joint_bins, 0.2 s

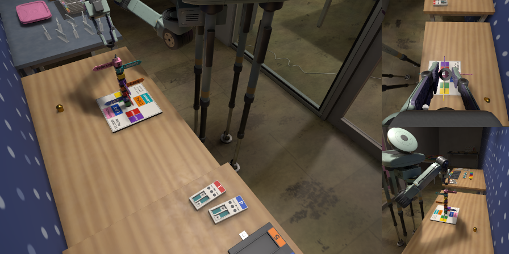R joints 50 97 -48 115 140 -95 -33, 512 143 381, -25 51 -82, 90 44 0, 28. Torso joints 602. Base. Camera 284 1123 944, -7 -65 -76, -99 10 0

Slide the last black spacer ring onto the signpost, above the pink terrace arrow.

130 125 127 133 126 130 130 40 128 128 128 128
